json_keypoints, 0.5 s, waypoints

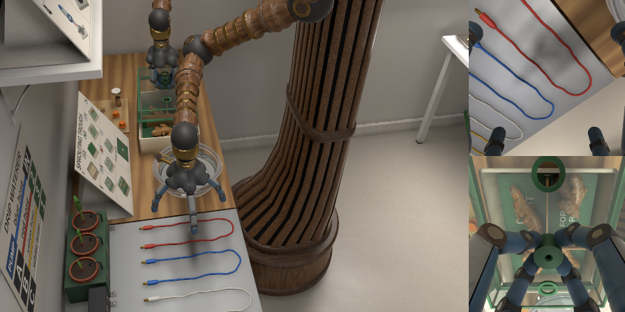R 483 -212 971, 0 0 -100, -66 75 0, 28, tips 0 -23 177, 25 0 178, 0 24 178, -22 0 178. L 479 421 944, 0 0 -100, 0 -100 0, 195, tips 0 110 179, 110 0 179, 0 -110 179, -110 0 179. Base. Camera 586 1461 2138, -17 -71 -69, -98 21 2
{"right": {"points": [483.2, -211.9, 1090.8, 499.2, -230.3, 970.9, 467.7, -194.6, 970.7], "thumb": [0.0, -22.9, 177.3], "index": [25.5, 0.1, 177.9], "middle": [0.3, 24.3, 177.9], "ring": [-21.7, 0.3, 178.1]}, "left": {"points": [479.4, 420.6, 1063.6, 479.1, 313.2, 943.3, 479.1, 528.6, 943.8], "thumb": [0.0, 109.7, 178.9], "index": [109.8, 0.0, 178.8], "middle": [0.0, -109.8, 178.8], "ring": [-109.8, 0.0, 178.8]}, "base": [0.0, 0.0, 0.000]}

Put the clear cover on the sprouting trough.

{"right": {"points": [482.9, -211.5, 1088.5, 493.9, -223.9, 968.6, 472.2, -199.3, 968.5], "thumb": [0.0, 4.6, 158.7], "index": [-16.3, -0.1, 148.0], "middle": [0.3, -16.7, 148.4], "ring": [19.0, 0.1, 147.3]}, "left": {"points": [479.1, 420.8, 1063.7, 478.8, 313.2, 943.5, 478.8, 528.6, 943.8]}, "base": [0.1, 0.0, 0.000]}
